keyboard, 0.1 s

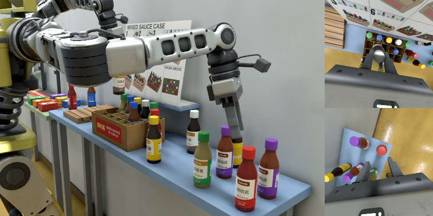R 172 203 658, 24 97 -9, -34 0 -94, 50. L -174 80 1184, 20 97 16, 62 0 -79, 29. Base. Camera 390, 0 23 97, 100 0 0

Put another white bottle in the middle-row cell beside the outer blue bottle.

R> d3 s4 L> x29
